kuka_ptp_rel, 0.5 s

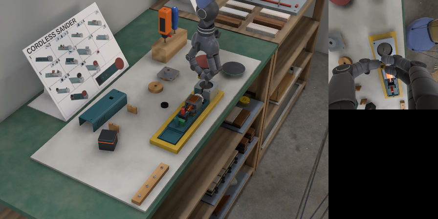R joints 85 54 -110 121 -70 -15 9, 583 -293 131, 1 2 -100, -83 56 0, 5, tips 0 -18 160, 15 4 159, -15 14 161. Torso joints 925. Base. Camera 438 1167 1158, 15 -76 -63, -98 -19 0

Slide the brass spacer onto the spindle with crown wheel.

PTP_REL {A1 -0.13, A2 1.28, A3 -0.87, A4 0.66, A5 0.90, A6 -0.51, A7 -0.90}
GRIP(0.0)
SET_torso({t1 1.7})
